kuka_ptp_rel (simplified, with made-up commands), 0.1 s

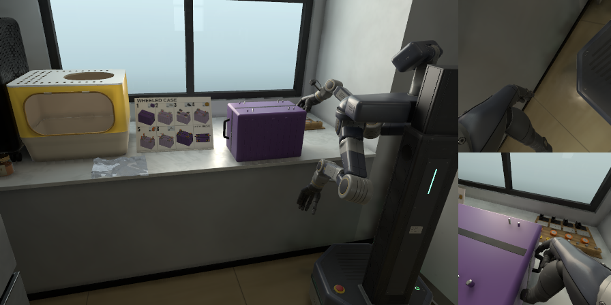R joints -64 84 55 48 -44 -68 22, 541 299 889, -11 48 -87, 98 21 0, 55, tips 14 0 124, 15 95 125, 6 44 74, -10 40 66, -21 39 59. L joints -13 -57 17 129 0 -63 -1, 128 306 540, -44 26 -86, -90 -4 44, 96, tips 15 12 123, 21 -106 124, 4 -106 125, -13 -107 122, -28 -104 102. Torso joints 365. Base. Camera -1102 754 1392, 91 -4 -41, -4 -100 3

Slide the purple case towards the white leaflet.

R: PTP_REL {A1 0.29, A2 0.49, A3 -0.52, A4 -2.43, A5 -0.55, A6 1.01, A7 1.86}
R: SET_index({index_x 0.4, index_y -1.0, index_z 0.8})
